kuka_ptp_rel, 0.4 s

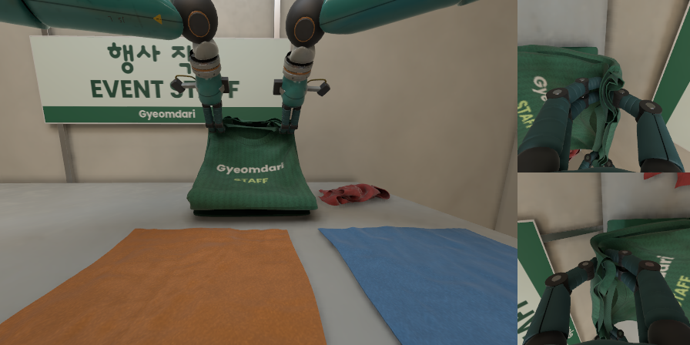R joints 130 54 -87 93 62 -68 -106, 700 -77 1015, 74 3 -67, -67 -2 -74, 2, tips 0 -10 143, 12 9 145, -12 9 145. L joints 119 57 -72 97 -124 79 72, 691 113 1018, 74 3 -67, 67 2 75, 2, tips 0 9 143, 12 -9 144, -12 -10 145. Torso joints 376. Base. Head 0 9. Camera 187 0 958, 99 0 -15, 0 -100 0

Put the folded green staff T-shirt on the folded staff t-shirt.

R: PTP_REL {A1 -3.41, A2 -3.69, A3 -0.79, A4 -7.94, A5 -1.85, A6 4.61, A7 -2.67}
R: GRIP(0.0)
L: PTP_REL {A1 -2.70, A2 -3.34, A3 -1.04, A4 -7.40, A5 -2.64, A6 -4.92, A7 -2.50}
L: GRIP(0.0)
